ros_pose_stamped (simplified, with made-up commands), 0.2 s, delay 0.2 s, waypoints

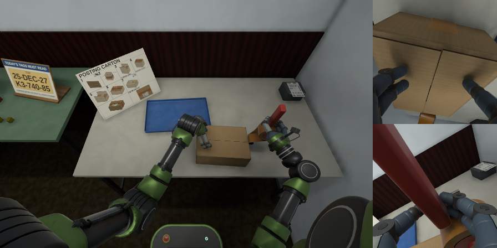R 545 -363 292, 98 -10 -18, -16 -92 -37, 18, tips 0 -16 145, 12 15 146, -12 24 147. L 562 -104 124, -3 -43 -90, 100 5 -5, 81, tips 0 50 145, 12 -49 146, -12 -46 147. Base. Head 0 55. Camera 103 -2 900, 57 0 -82, 0 -100 0
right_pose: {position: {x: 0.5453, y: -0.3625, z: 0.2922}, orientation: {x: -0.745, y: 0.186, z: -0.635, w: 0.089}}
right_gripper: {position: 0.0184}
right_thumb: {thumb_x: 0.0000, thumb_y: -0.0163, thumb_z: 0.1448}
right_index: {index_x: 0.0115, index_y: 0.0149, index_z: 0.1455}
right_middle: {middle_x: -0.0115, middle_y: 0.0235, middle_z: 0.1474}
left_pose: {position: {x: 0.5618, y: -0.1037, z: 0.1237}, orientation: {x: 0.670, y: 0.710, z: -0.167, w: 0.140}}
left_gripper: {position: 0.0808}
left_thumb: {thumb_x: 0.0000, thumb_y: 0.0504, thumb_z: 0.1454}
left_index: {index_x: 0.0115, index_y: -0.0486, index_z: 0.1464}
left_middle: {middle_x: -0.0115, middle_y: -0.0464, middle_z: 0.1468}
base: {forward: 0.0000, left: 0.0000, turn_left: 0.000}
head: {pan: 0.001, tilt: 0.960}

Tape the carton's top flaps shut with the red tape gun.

right_pose: {position: {x: 0.5477, y: -0.3364, z: 0.2967}, orientation: {x: -0.751, y: 0.146, z: -0.642, w: 0.049}}
right_gripper: {position: 0.0026}
right_thumb: {thumb_x: 0.0000, thumb_y: 0.0020, thumb_z: 0.1367}
right_index: {index_x: 0.0115, index_y: 0.0013, index_z: 0.1401}
right_middle: {middle_x: -0.0115, middle_y: -0.0035, middle_z: 0.1364}
left_pose: {position: {x: 0.5590, y: -0.1029, z: 0.1150}, orientation: {x: 0.672, y: 0.708, z: -0.171, w: 0.132}}
left_gripper: {position: 0.0637}
left_thumb: {thumb_x: 0.0000, thumb_y: 0.0425, thumb_z: 0.1457}
left_index: {index_x: 0.0115, index_y: -0.0426, index_z: 0.1466}
left_middle: {middle_x: -0.0115, middle_y: -0.0419, middle_z: 0.1468}
head: {pan: 0.003, tilt: 0.960}
